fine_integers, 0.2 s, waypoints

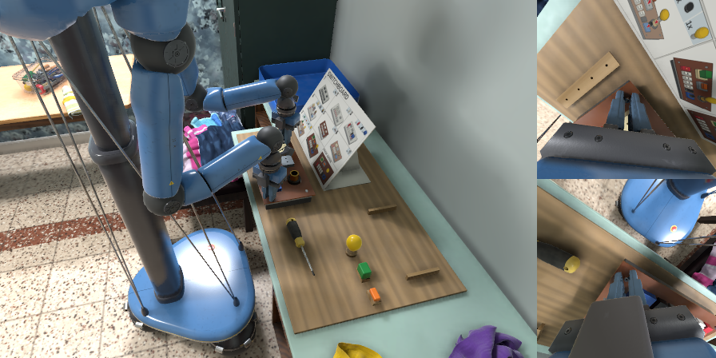R 303 -125 864, 0 0 -100, -69 73 0, 12. L 431 139 865, 0 0 -100, 66 -75 0, 13. Base. Camera 111 -872 1681, 18 70 -69, 97 -24 0
30314,-12523,86405,-11632,29169,17,1249,43074,13929,86489,-29425,-11000,-5,1264,0,0,0

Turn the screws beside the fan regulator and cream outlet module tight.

30326,-12524,87880,-14009,28108,20,1249,43185,13937,87863,-28413,-13398,-3,1264,-8,-10,0
